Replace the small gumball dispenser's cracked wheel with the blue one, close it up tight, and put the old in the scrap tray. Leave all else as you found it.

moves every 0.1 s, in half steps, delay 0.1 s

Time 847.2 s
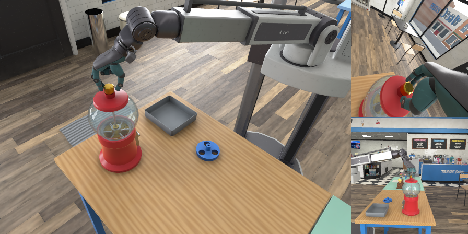C542 R451619413501600499402501518036t515523621i524573623m506573623r491530577l482531568e501573423

R497500498503602499500l500501502
R496500499503592499500t500501501i500497500m500497500
R498500499503568499500t500504501i500495500m500494500
R500500500503542499500i500495500
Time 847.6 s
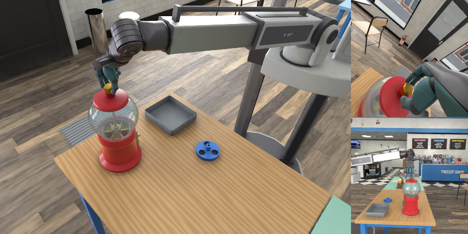C542 R450619413499600499444500583033t515523622i524571623m506571623r492531578l482532570e490573404

R500498500501520498500t500505500i500495500m500495500
R499498497t500503499i500499500m500498499
Rt502519493i499492498m500491496r500500497l501500498
R501500498501494498500t504535483i498482495m499482492r500499496l502499496
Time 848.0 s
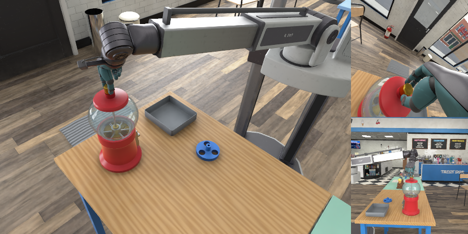C542 R450619413500600500456500590026t515526622i524567623m506567623r492531578l481532571e488573402

R502500497500480500500t506544473i497476491m499476487r500499496
R502498497500462500500t506545472i496475491m499474487r500499496l502499496
R504498498500432500500t505542474i496477491m500475487r500499496l502499496
R504498498500410500500t504540477i497478492m499478489r500499496l501499496
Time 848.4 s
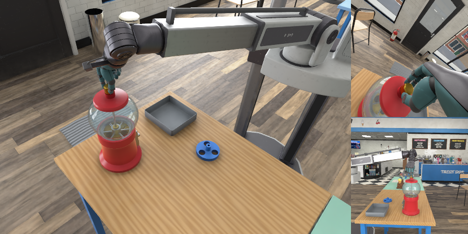C542 R450620413500600500442500582020t517530621i524565622m506566622r492530574l483531566e491573404

R504498501499400502500t502533483i499482494m500482491r500499496l501499496
R506498502499398502500t499525489i497487496m503486494r500499496l501500496
R505498503499398502500t497516494i498491498m505490496r500499496
R503498502500400500500t495508497i498494499m502493498r500499496l500500498
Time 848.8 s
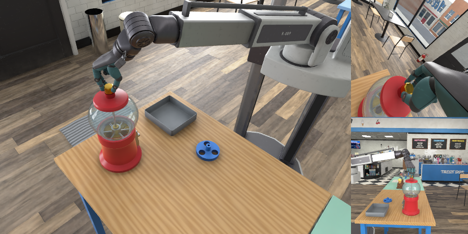C542 R451620413500600500401500514020t518532621i524566623m505567623r492529569l484530560e501573425

R502498504500400500500t495504498i499496499m501495498r500499496l500500498
R501498503497398501500t496507498i499493499m500491497r500500496l500501499
R501498503497398501500t498516494i498489497m500486494r500501498
R499498504498398499500t502529487i497482495m499479491l500501501
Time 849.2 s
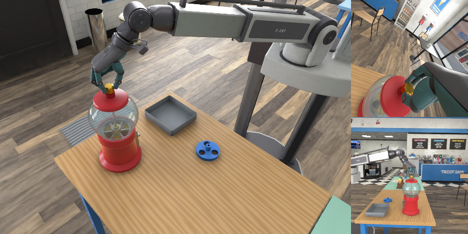C542 R451620413500600501413501451023t515530621i524567623m506568623r492528566l483530557e497573438

R498498503498400499500t504538479i496477492m499474487r499501498
R497498501498406499500t502526489i498485496m500483493r500500498
R497498501498430499500t500506498i500497499m501497499r500500499l501500500
R497498498498458499500t500499500i501501500m500501500r500499500l501500500
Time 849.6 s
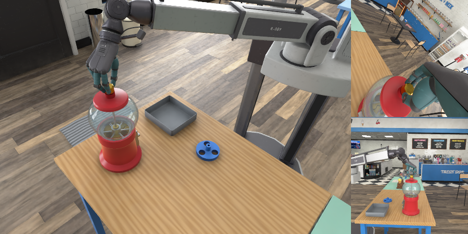C542 R451619413500600501469500405020t515531621i523565623m506567623r492529565l483531558e480573447

R499498497498480499500t499499500i500501500m500502500
Rt499499500i500501500
Ri500501500m500502500
R498500499t499497499i500504500m500504500
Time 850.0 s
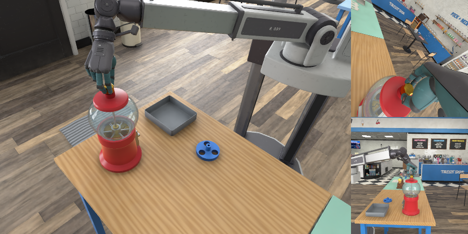C542 R451619414500600500488500401026t516528621i524568623m506569623r492528566l483531557e474573447

Ri500503500m500503500
hold
R499500497500512500500t499498500i500501500r500500503l500499504
R499500497500530500500t500498501i500501500l500499506
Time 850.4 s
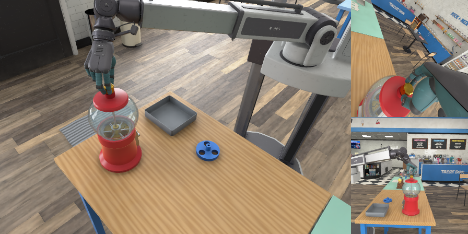C542 R450619414500600499488499401031t515525621i524571623m506572623r492528566l483531557e474573447

R501500498502558501500t500498501r499502507l499501507
R503500499503588499500i500501500r499502506l500501505
R504500498500606500500
R502498497501610503500r500501503l500502504
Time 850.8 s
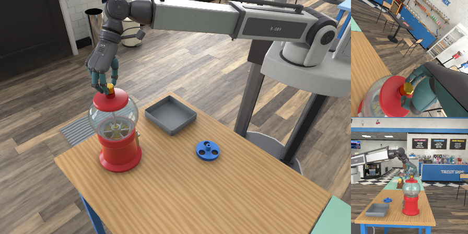C542 R450619414501600500440501420034t515523622i524572623m506572623r491530574l483531564e490573443

R503498495501610503500r500501503l499502504
R502498494502610501500
R499498494502612501500r500501502
R498498496502612501500l500500503
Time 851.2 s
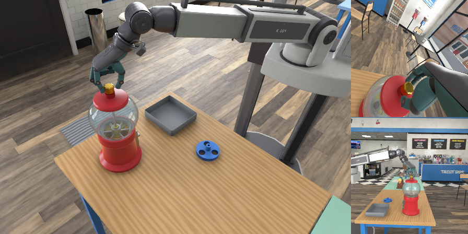C542 R451619413501600499400501491035t515523622i524572623m506572623r491531577l482533568e501573427

R498500496502610501500
R497500498503610499500i500501500m501499500
R497498498504590501500t500503500i500497500m501496500
R496498499504562501500t500504500m500495500
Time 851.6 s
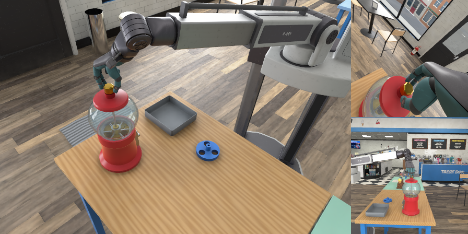C542 R450619413500600499425501566034t515523622i524573623m506572623r491531578l482533571e494573408

R498500499503534499500t500504500i500496500m500495500
R501500498t500499500i500496500m500496500
R501500498
Rt500503499i499500500
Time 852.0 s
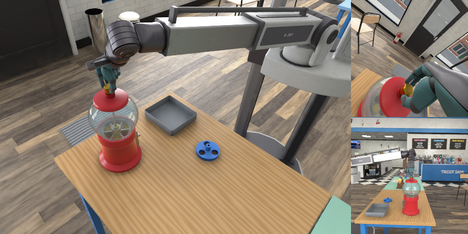C542 R450619413499600500441500581027t515525622i524567623m506567623r491531578l482533571e491573405

R501500498500486500500t503528490i498489497m499486494r500499497l501499498
R502500497500470500500t507546474i497477492m498476487r500499496l502499496
R504500498500442500500t506543475m499476487r500499496
R504500498498410499500i497478492m497475486r500499496l502499496
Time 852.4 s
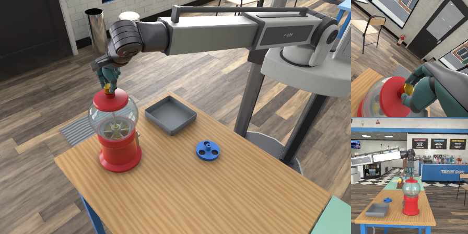C542 R450619413500600500432500574021t516529621i524565622m508566623r492531577l482532569e494573407

R506498499500394500500t504538480i496481494m496476488r500499496l502499496
R505498503500390500500t503537479i496480493r500499496l501499496
R503498502499390502500m499478489r500499496l501499496
R503498502497390501500t502532484i496483495m494479491r500499496l501499496
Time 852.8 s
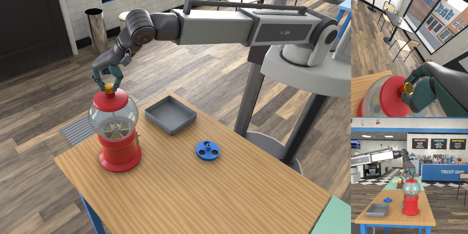C542 R451619413501600501400501509021t517530621i525565622m511567623r492530572l484530563e501573424

R503498502498390499500t502525489i497488497m493483493r500499496
R501498503498388499500t502516494i497493498m495486495r500499496l500500498
R498498503498388499500t501508498i499495499m500491497r500499496
R496498502498390499500t500507498m500491497
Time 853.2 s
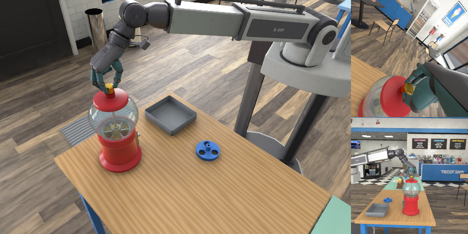C542 R451619413500600501434501425022t516531621i524567623m506568623r492528568l484530559e488573444

R497498501498412499500t499504499i500497500m500496499r500500499
R498498499498440499500t499501499i500499500m499500500r500501502
R499498497498478499500i500501500m500501500
R499500497498514499500t499501500m500501500r500500501
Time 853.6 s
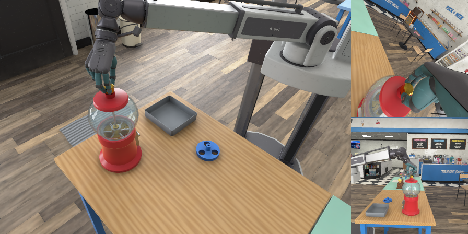C542 R450619413499600500483500402024t517529621i524567623m506568623r492528567l483530558e476573447

R501500498501550498500t499501500i500501500m500502500
R501500498501580498500t499499500i500502500m500503500
R501500498500596500500t499495500i500505500m500505500r500500501l500500502
R501500498500602500500t499494500i499506500r500500503l500499504
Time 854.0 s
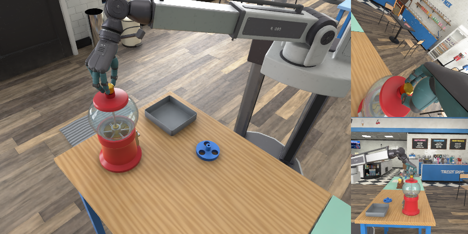C542 R450619414501600500444500417028t516528621i524570623m506571623r492528569l484530559e489573444

R502500497500602500500i499505500m500501500l499501507
R501498496502602501500t500498501i500501500r499501503
R499498494502602501500i500498500r499501503
R499498494502600501500r499501503l500502505
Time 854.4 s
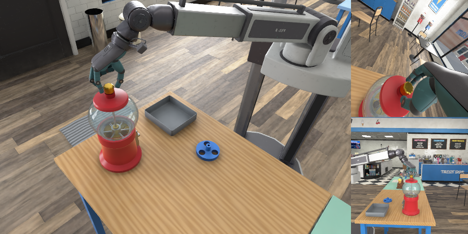C542 R451619414501600499402501480037t515522622i524575623m506573623r492529573l482530565e500573430

R501500496502602501500r500501503l500502505
R498500496503602499500
R497500498503602499500r500501502
R497500498503602499500t500501500i500499500m500498500r500501501l500501502
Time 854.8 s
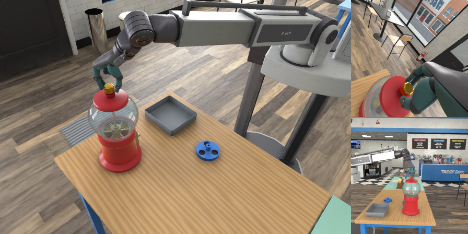C542 R451619413500600499410501545036t515522622i524573623m506573623r492530577l482532569e499573416

R498500499503582499500t500504500i500496500m500495500
R498498499503556499500t500505500i500495500m500494500
R500498500503530499500t499505500i500495500m500494500
Rm500498500
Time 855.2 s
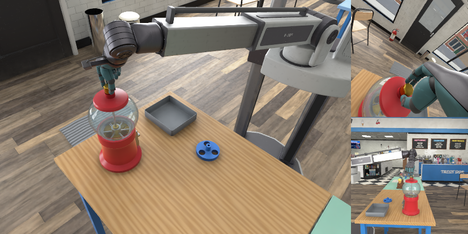C542 R450619413499600499451500587029t516525622i524569623m506568623r492531578l482533570e489573403

R501500498501502498500t501518494i499492498m500492496r500500497l501499499
Rt503530487i498486496m500485493r500499496l501499496
R501500498500488500500t503527488r500499496l502499496
R501500498500472500500t503529487i498486496m499484493r500499496l502499496
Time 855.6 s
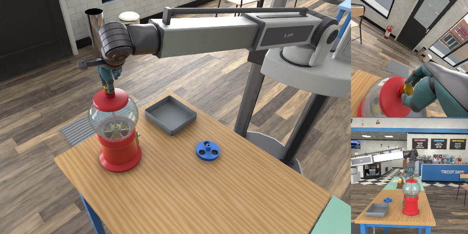C542 R450619413500600500454500589022t516529622i523565622m507566622r492531576l482532568e489573402

R502500497500446500500t503530486i498485496m499483493r500499496l502500496
R502500497500420500500t503531485i498484495m499483492r500499496l501499496
R504500498500404500500t502530486r500499496l501499496
R503500499500398500500t502529486i498485495r500499496l500499496
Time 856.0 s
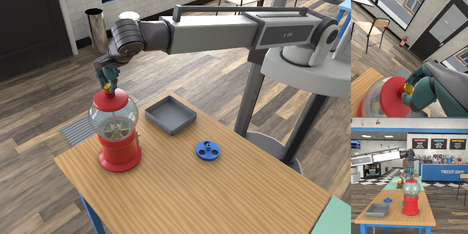C542 R450619413500600500419500558021t516530621i524565622m507566623r492530572l484531562e498573413

R504500501498398499500t502528487i498485496m499483493r500499496
R504498501497400501500t501525489i498487497m499485494r500499496l500500498
R503498502497400501500t501524490r500499496l500501498
R502500501499400502500t501522491i498487496m499486494r500500496
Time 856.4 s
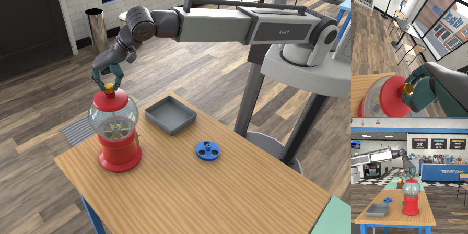C542 R451619413500600500401500486021t516530621i524566623m507567623r492528567l483530559e500573432

R502500501500398500500t500519493i498488497m499488496
R501498503498398499500t500516494i498490498
R499498502498398499500t500517493i498489497m499487495r500501498
R499500502498400499500i498489497r500500498
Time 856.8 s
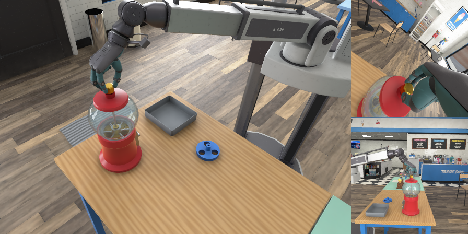C542 R451619413500600501431500428022t516530621i524566623m506567623r492528565l483531557e491573443

R498498499498418499500t500508498i499495499m500494498r500500499
R498498499499444497500t500501500i500501500m500501500r500500501
R499498497499470497500t499500500
Rt499500500i500501500m500502500
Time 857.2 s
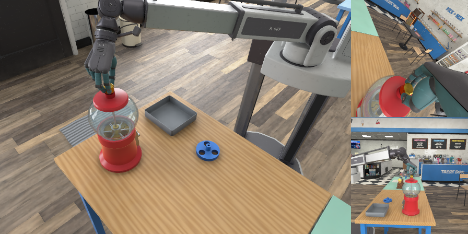C542 R450619414499600500486500401024t517528622i524567623m506567623r492529565l483531557e475573447

Rt499500499i500501500
Rt499499499i500502500m500502500
Rt499495499i500505500m500505500r500500502l500500502
Rt499494500m500504500r499501505l499501505
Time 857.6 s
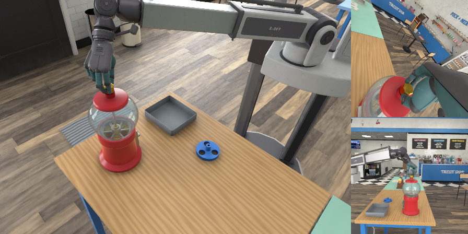C542 R450619414500600499488499401028t516527621i524569623m506570623r492529566l483531557e474573447

R501500498500508500500t499496501i500502500r499501506l500500505
R501500498500522500500l500501509
R501500498501548498500r500501503l500500505
R503500499503582499500r500501503l500501504
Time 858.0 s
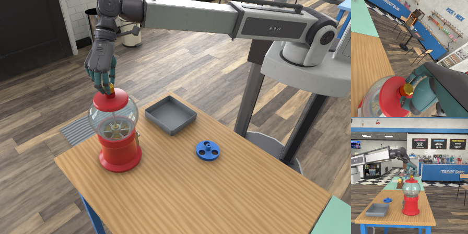C542 R450619414501600500469500405036t515522622i524572623m506573623r492530573l482531565e479573447

R504500498502604501500r500501503
R504500498501610503500r500501503l500501502
R502500497501610503500r500501503l500501502
R501498496502612501500l500500504
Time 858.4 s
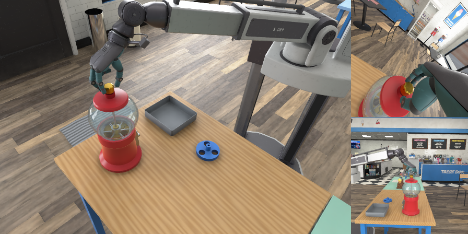C542 R451619414501600500415501447036t515522622i524572623m506573623r492531576l482532567e493573441

R499498494502612501500l500500503
R499498494502612501500
R499498494502612501500
R497498498503612502500
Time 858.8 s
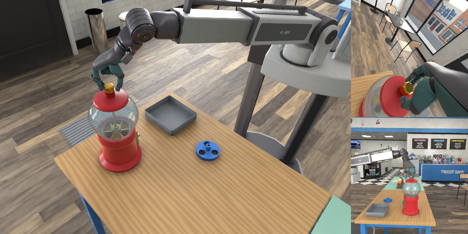C542 R451619413501600499407501538036t515522622i524572623m506573623r492532578l482532570e500573418

R496498499504598501500t500503500i500498500m501497500
R496500499503570499500t500505500i500496500m501495500
R498500499503542499500m500495500
R499500497501518498500t500505500i500496500m500495500
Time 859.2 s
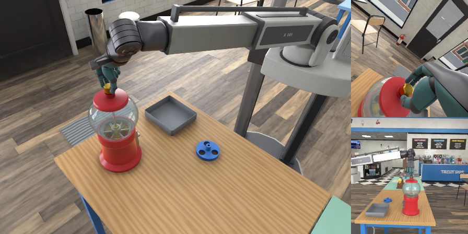C542 R450619413499600500441500581029t515525622i524569623m507569623r492532578l482532570e492573405

Rt500501500i500499500m500499500
Rt501514496i499494499m500494498r500499498l501500499
R501500498502490501500t504533485i498485496m499484493r500499496l501499497
R502500497502476501500t507546471i497476491m498475487l501499496
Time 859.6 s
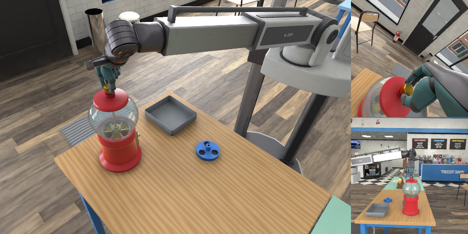C542 R450619413500600500441500581023t516528622i524566623m506566623r492531578l482532569e491573405

R504498498500452500500t506545471i497476491m499475487r500499496l502499496
R504498498498418499500t506545472i496474491m497473486r500499496l502500496
R504498501500396500500t506543472i495476491r500499496l501500496
R505498503500390500500t504540477i493479493m500476489r500499496l501499496
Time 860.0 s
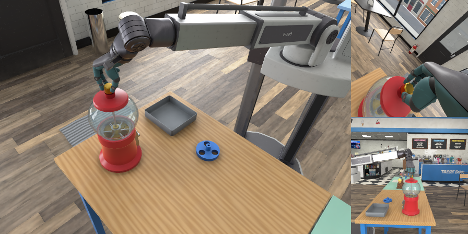C542 R451619412501600500411500546016t518532621i529560621m505567623r492530573l484531564e498573412

R504498505497390501500t502532483i491490496m500479491r500499496l500499496
R501498506497390501500t500524489i493492497m499483493r500499496l500500496
R500498507499390502500t498515494i495494498m499486494r500499496l500500497
R499498509500388500500t497506498i497498499m500490496r500499496l501500497
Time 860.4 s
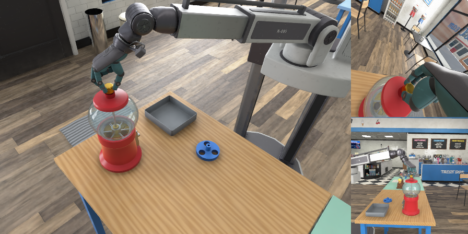C542 R451619413500600501410500455018t518533621i525563622m505569624r492529568l483530558e498573436

R497498508498388499500t496503499i498499500m501492497r500500496l500501498
R494498506498390499500t496501500i498500500m501492498
R493498503498402499500t498501500i499499500m500496499r500500499
R494498501498430499500t500502499i500498499m499500500r500500502l500499501
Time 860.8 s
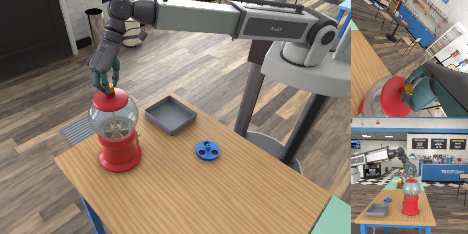C542 R451619413499600501462501407023t518530622i524567623m506568623r492529565l483531556e485573445

R496500499498466499500t500502499m499502500
R497500498498502499500t500502499i501498500
R499500497499540497500t499501499i500499500m500502500
R501500498501574498500t499501499i500499500m500502500
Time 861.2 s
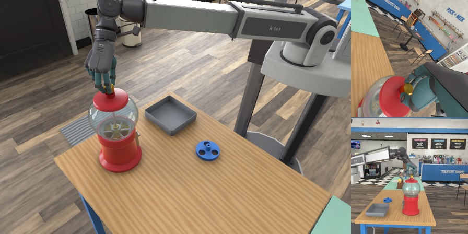C542 R450619414500600500477500403025t519529621i525567623m505570623r492528567l483530557e476573447

R501500498500594500500t499497499i500503499m500505500
R502498497500600500500t498493500i499506500m500503500r500500503l500499504
R502498497500600500500t497493501i498507500m501501500r499501505l500501508
R501500496502600501500t498496501r499501505
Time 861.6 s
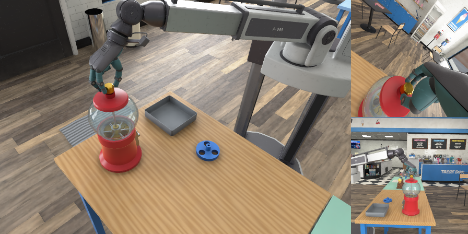C542 R451619414501600500420501440033t517525621i525572623m505574623r492528569l483529559e492573442

R501500496502602501500i500501501l500501505
R499498494502602501500t499500500i500498500m500499499r500501503l499502507
R499498494502602501500r500501503
R498500496503602499500r500501503
